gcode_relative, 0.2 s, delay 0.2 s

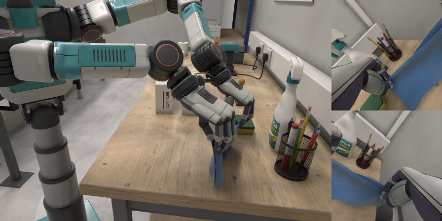R 619 259 1022, 12 6 -99, 88 44 14, 0, tips 22 42 121, 21 57 122, 4 55 123, -12 56 119, -28 57 107. L 533 448 976, 6 3 -100, -89 -45 -7, 0, tips 21 -42 121, 21 -58 122, 4 -55 123, -13 -56 119, -28 -57 107. Camera 920 -111 1319, -73 54 -42, 59 80 0

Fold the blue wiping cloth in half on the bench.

T1 G91 G1 X0.5 Y-0.7 Z-0.4
T2 G91 G1 X1.0 Y-1.0 Z-2.9
